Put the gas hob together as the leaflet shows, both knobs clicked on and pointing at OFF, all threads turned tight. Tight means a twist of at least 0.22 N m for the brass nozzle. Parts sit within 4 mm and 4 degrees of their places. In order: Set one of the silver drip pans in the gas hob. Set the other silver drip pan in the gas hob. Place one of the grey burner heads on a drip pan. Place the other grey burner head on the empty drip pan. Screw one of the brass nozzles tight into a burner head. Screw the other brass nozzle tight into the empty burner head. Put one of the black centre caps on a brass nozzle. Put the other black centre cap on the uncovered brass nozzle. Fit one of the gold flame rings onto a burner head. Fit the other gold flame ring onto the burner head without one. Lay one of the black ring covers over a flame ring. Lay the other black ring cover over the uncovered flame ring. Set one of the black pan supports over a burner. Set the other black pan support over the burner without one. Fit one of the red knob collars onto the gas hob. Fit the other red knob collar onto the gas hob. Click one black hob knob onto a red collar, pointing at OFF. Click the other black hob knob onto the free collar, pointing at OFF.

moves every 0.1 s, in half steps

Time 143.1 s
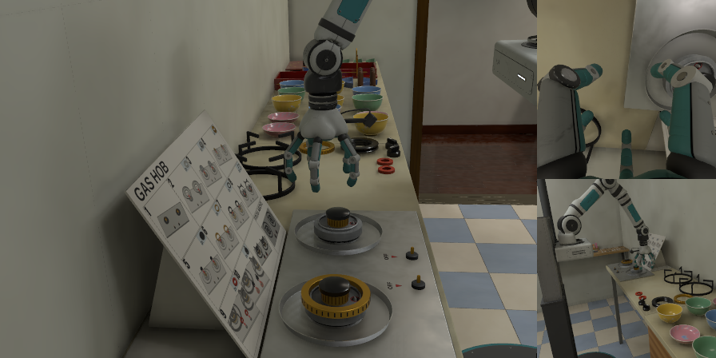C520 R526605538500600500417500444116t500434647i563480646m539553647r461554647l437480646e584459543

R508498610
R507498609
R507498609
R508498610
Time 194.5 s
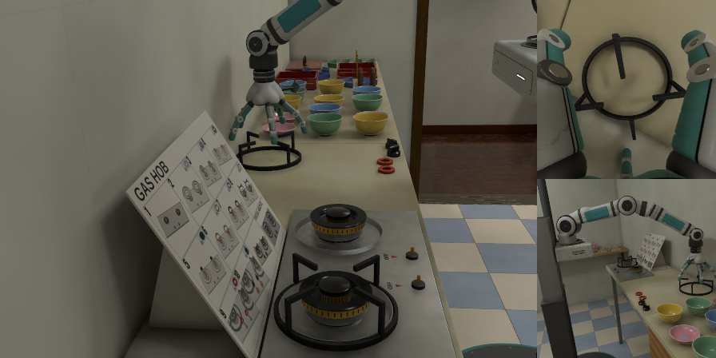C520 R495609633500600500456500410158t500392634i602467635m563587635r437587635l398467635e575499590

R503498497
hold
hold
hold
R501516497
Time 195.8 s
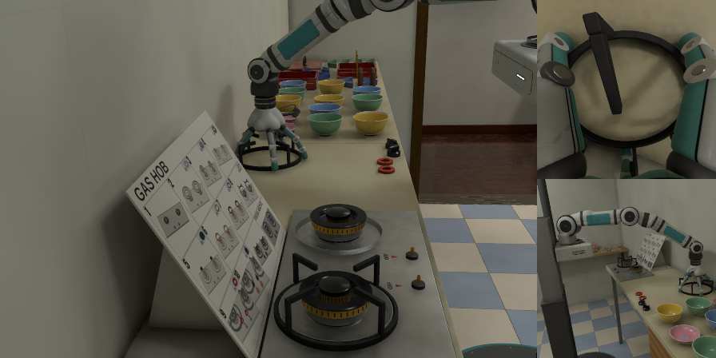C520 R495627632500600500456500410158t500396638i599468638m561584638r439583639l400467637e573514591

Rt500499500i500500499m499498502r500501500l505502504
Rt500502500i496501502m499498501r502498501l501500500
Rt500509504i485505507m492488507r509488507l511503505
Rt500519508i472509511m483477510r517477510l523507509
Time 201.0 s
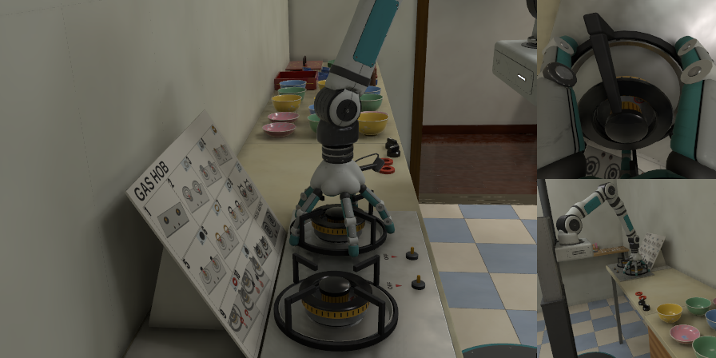C520 R529624503500600500456500410158t500398639i596469639m559581640r441581640l404469639e579473522

R503504501
R503500503
R503498503
hold
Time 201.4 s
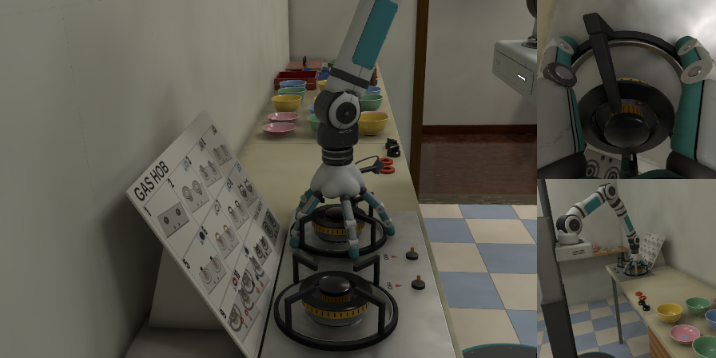C520 R529625503500600499456500410158t500398639i596469639m559581640r441581640l404469639e578474522

hold
R501500502t500512505i482504507m490487506r511486507l514504506
Rt500501500i500500501m500500501r500500501l500500501
Rt500499500i501500500m500501500r500501500l499500500
Rt500499500i500500499m500500499r500500499l500500499
Rt500500499i499500499m500500499r500500499l500500499
R503498501t500500499i500500499l499500499
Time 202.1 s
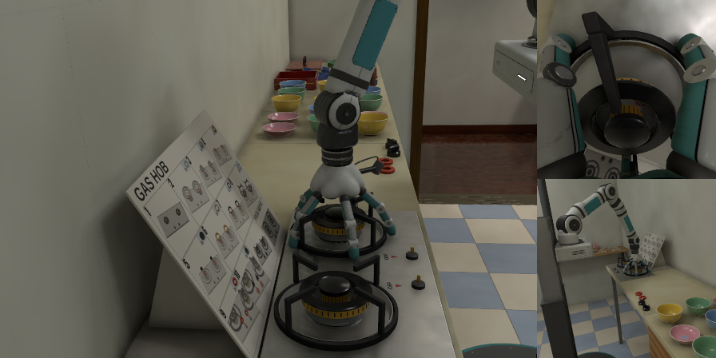C520 R529625503500600500456500410158t500396638i599468637m561583638r439583638l402468638e578474522

R503490501t500496496i504498497m502504497r497504497l495498497
R503480501t500495496i505498497m503504496r497505496l494498496
R503470501t500496497i504499497m502503497r497505496
R503460501t500499500i501500500r499502499l499499499
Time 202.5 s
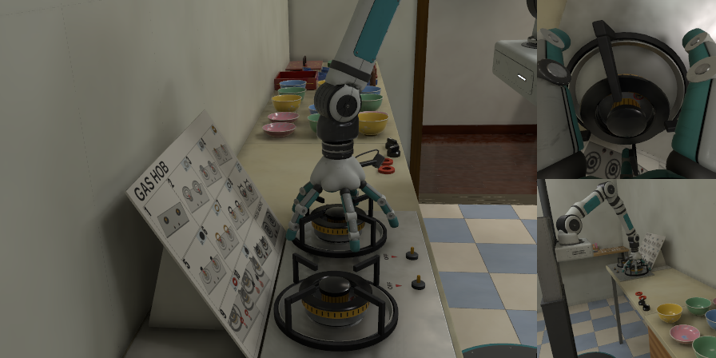C520 R529620503500600500456500410158t500392634i603467634m563587635r436587635l396466634e580472522

R503450501l501500501
R503444501t500501501
R503444501i499500500
R501446502t500503502i500500499m499499501r500500499l500500499
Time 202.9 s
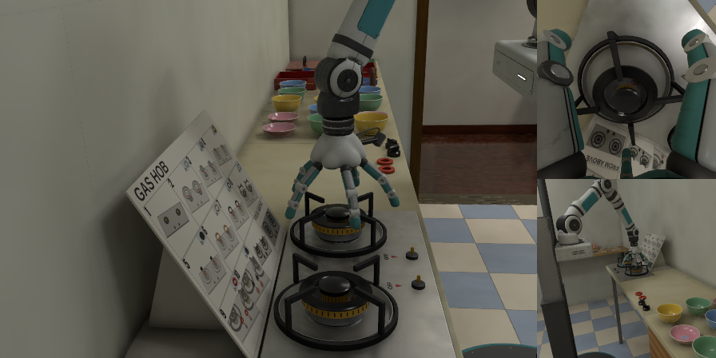C520 R529608503500600500456500410158t500392635i602467635m563587635r436587635l397467635e585464524

R501454502t500506505i497501502m497496504r502498502l503501502
R504464505t500509506i494502504m495493506r504495504l506502504
R506474511t500511507i491503507m494491508r505492507l509503507
R509482518500502500500t500511507i490503508m494491508r506491508l511504508
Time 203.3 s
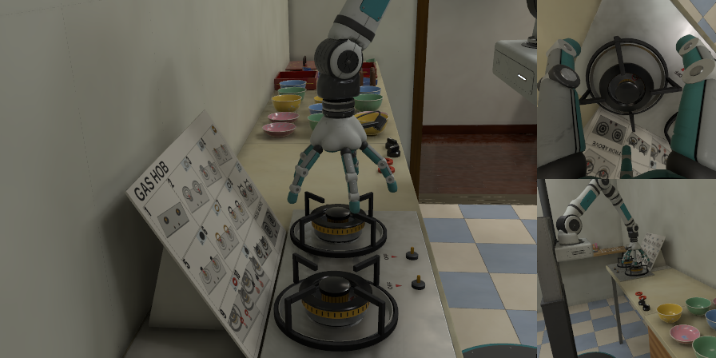C520 R530601504500600500455500410158t500403642i596469640m558580641r440582640l404469640e589459526

R515490529t500509505i490503507m494491506r507490507l511504507
R519494540500502500500t500508503i489504506m493491504r507490506l512504506
R523498549500502500500t500507501i488504503m493490502r508490503l512504503
R525500555500502500500i488504502m494492501r507491502l510503502
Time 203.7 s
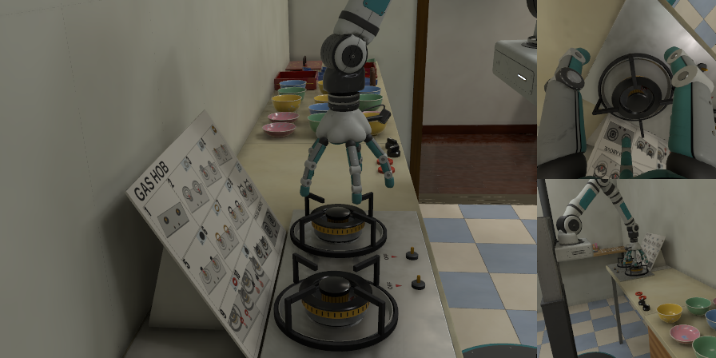C520 R534601513500600500454500411156t500413647i583473646m550568647r449570647l418474647e590455530

R528502558500502500500t500503500i490503500m494492500r506492500l509503500
R528504558500504500500t500502500i491503500m494492500r505492500l509503500
R528504558t500504500i491503500m494491500r506492500l510503500
R528504558500502500500t500507500i490503500m494491500r506492500l510503500
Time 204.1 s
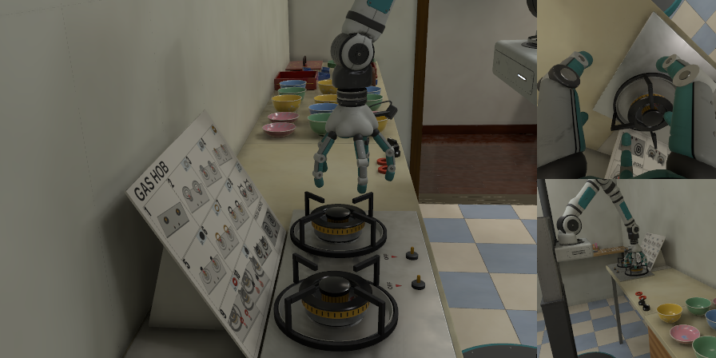C520 R540602526500600499452499412137t500418647i571477647m543558647r456560647l429477647e592453536

R528504558500502500500t500509500i490503500m493491500r507491500l510503500
R528504558502504499500t500510500i489503500m493491500r507491500l511503500
R528504558t500510500i489503500m493491500r507491500l511504500
R528504556500502500500t500510500i489504500m493491500r507491500l511504500
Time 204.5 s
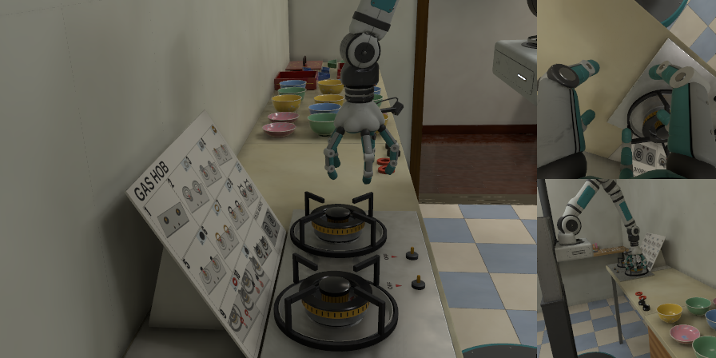C520 R545603539500600500450500413111t500430647i558481647m535548647r464550647l442481647e593451542

R528504556500502500500t500510500i489504500m493490500r507490500l511504500
R526504558501502502500t500510500i489504500m493490500r507490500l511504500
R528504558500504500500t500510500i489504500m493490500r507490500l511504500
R528504558t500509500i489504500m493490500r507490500l512504500
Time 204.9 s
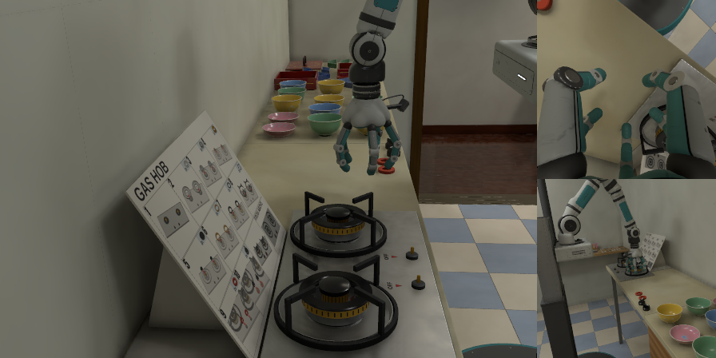C520 R551605551500600499448499414084t500442647i546485647m527537647r472538647l455486647e594450549

R528504558502502499500t500509500i489504500m493490500r507490500l512503500
R528504558t500510500i489503500m497496500r506491500l510503500
R528504556500504500500t500511500i495501500m497496500r503496500l505501500
R528504556t500511500i496501500r502497500l504501500
